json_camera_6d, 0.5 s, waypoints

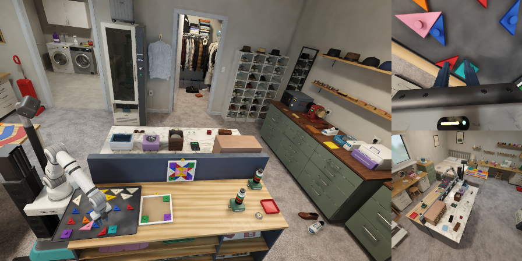R -594 584 1155, -12 84 53, 63 -34 70, 27. Base. Camera 1255, 13 -84 -53
{"arm": {"position": [-0.594, 0.584, 1.155], "rotation": [-0.767, -0.415, 0.489, 0.630, -0.344, 0.696], "gripper": 0.027}, "base": [0.000, 0.000, 0.000]}

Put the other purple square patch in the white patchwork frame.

{"arm": {"position": [-0.794, 0.607, 1.102], "rotation": [-0.468, -0.519, 0.715, 0.875, -0.157, 0.458], "gripper": 0.027}, "base": [0.000, 0.000, 0.000]}
